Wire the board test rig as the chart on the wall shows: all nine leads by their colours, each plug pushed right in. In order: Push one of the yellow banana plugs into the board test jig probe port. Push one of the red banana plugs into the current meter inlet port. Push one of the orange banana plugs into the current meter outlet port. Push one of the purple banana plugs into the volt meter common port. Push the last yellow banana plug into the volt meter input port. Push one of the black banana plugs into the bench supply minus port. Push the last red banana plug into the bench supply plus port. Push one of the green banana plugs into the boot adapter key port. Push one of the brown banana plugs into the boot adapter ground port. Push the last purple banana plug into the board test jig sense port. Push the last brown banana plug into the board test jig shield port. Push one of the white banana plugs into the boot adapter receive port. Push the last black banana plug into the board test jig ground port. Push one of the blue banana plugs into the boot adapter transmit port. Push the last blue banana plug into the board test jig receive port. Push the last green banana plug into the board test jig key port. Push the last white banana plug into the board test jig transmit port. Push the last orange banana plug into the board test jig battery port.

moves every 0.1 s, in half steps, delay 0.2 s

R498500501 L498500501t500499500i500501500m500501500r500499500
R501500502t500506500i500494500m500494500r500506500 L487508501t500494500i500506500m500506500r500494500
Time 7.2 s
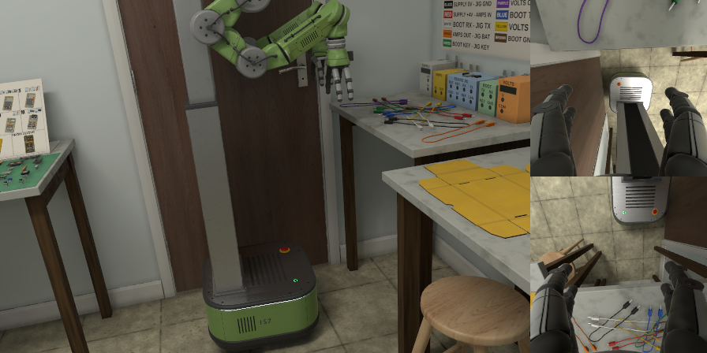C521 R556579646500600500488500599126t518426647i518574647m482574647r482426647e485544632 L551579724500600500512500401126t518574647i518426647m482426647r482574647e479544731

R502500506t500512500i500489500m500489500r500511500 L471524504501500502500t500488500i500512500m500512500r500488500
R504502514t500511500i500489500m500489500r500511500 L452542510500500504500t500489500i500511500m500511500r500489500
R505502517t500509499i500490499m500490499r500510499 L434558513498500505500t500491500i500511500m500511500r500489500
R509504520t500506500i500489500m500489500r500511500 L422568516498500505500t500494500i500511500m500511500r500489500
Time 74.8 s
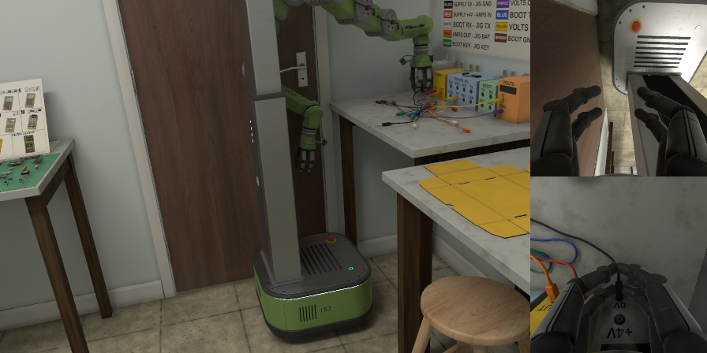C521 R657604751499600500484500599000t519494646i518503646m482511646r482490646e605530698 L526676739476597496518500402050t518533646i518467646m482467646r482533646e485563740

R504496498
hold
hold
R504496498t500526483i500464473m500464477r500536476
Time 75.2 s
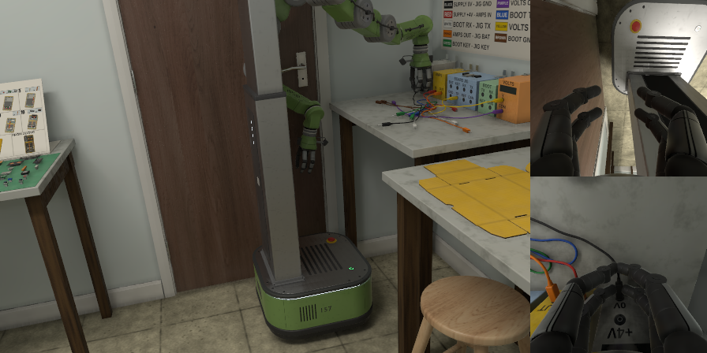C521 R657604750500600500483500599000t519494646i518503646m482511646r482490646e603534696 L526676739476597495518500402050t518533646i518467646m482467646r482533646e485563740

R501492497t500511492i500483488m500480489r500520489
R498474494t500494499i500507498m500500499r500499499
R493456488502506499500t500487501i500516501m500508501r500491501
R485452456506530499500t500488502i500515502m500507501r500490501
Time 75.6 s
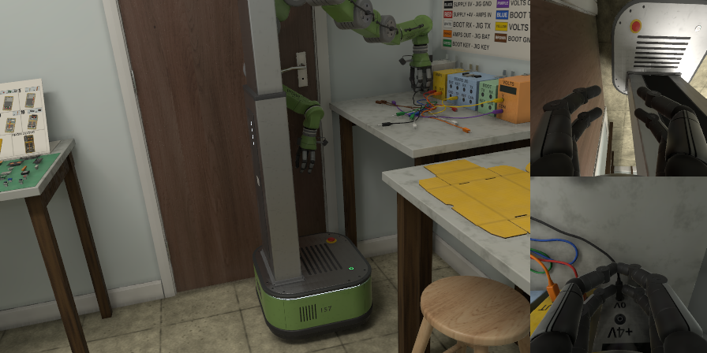C521 R657604750500600500483500599000t519493645i518504646m482512646r482490646e603535696 L526676739476597495518500402050t518533646i518467646m482467646r482533646e485563740

R478470418511554500500m500507501r500492501
R482486394513568501500t500498500
R492496386513572501500
R503502385513572499500
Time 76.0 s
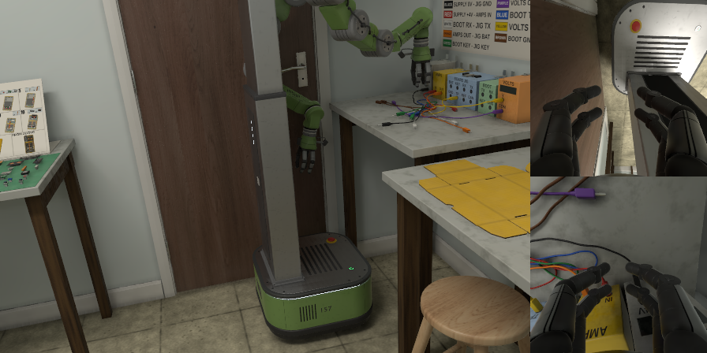C521 R655596742501600505503495600021t519481647i518518647m482518647r482481647e598546688 L526676739476597495518500402050t518533646i518467646m482467646r482533646e485563740

R508504388511572495500
R509504389510572493500
R509504389509572492500
R509506389509572490500
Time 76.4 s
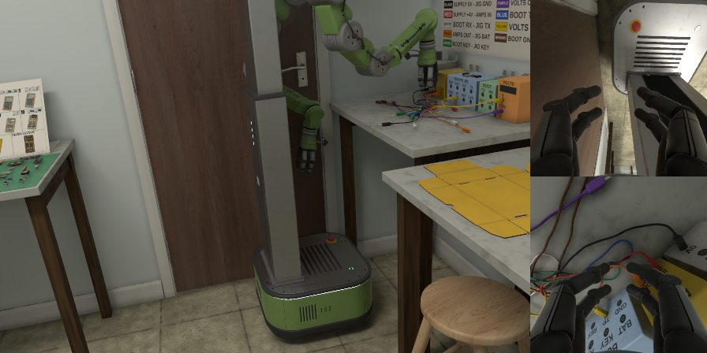C521 R656596716510599513557483581022t519481646i518519647m482519646r482481646e590560671 L526676739476597495518500402050t518533646i518467646m482467646r482533646e485563740

R512508392508572488500
R518518401504572489500
R524528415501570493500
R526536445500556496500
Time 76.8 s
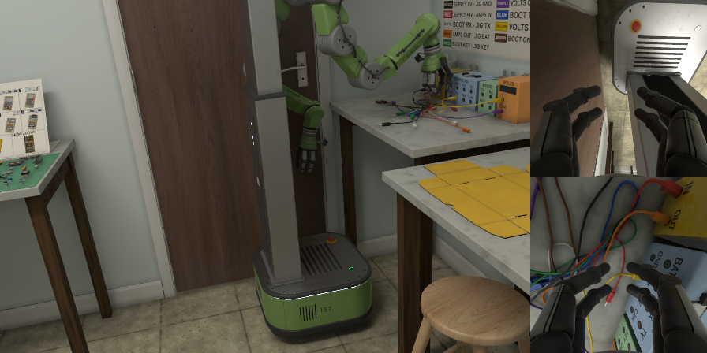C521 R659596696523597512585474546022t519481646i518519647m482519646r482481646e581569659 L526676739476597496518500402050t518533646i518467646m482467646r482533646e485563740

R524534474499538498500
R514522492499520498500
hold
hold
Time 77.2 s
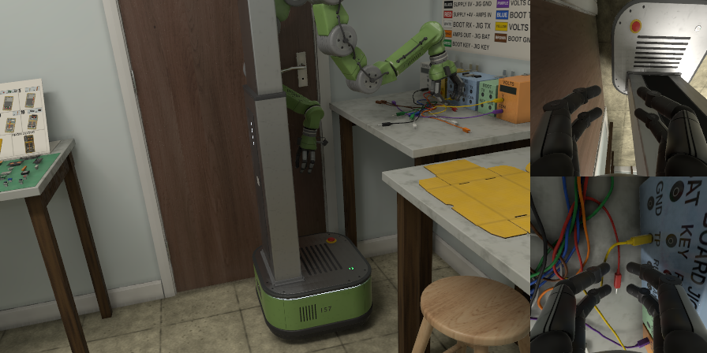C521 R664604683529596502595471506022t519481646i518519647m482519646r482481646e579571656 L526676739476597496518500402050t518533646i518467646m482467646r482533646e485563740

hold
R499498498
hold
R502504499499502503500t500502499i500497499m500498499r500502499
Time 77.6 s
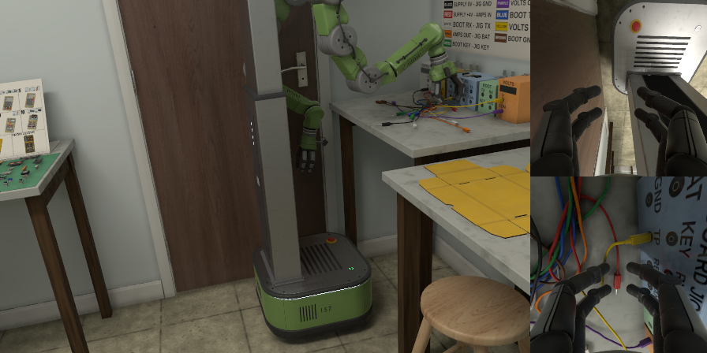C521 R665604683530595502595470505022t519481647i518519647m482519646r482481646e579571656 L526676739476597496518500402050t518533646i518467646m482467646r482533646e485563740

R506514499500504504500t500508498i500488496m500489497r500511497
R509520500501504506500t500501500i500497499m500498500r500502500
R506520499501504506500t500507498i500489497m500490497r500510497
R502514499500504511500t500497501i500505502m500504502r500496502
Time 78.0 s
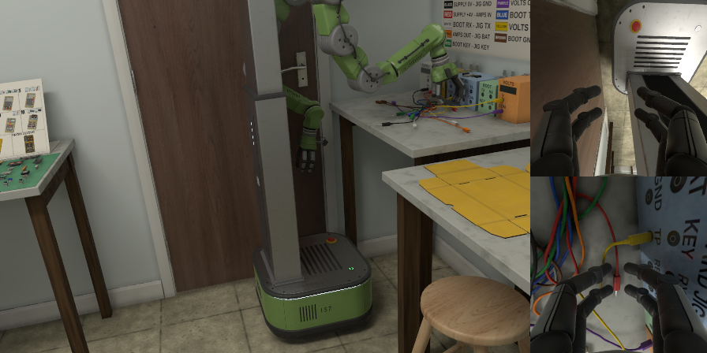C521 R666606683528596501596472504011t519486645i518513645m482514645r482486645e580571656 L526676739476597496518500402050t518533646i518467646m482467646r482533646e485563740

R495510498501502517500
R492504497500502520500
R490504498499504522500m500503501
R490504498500506524500
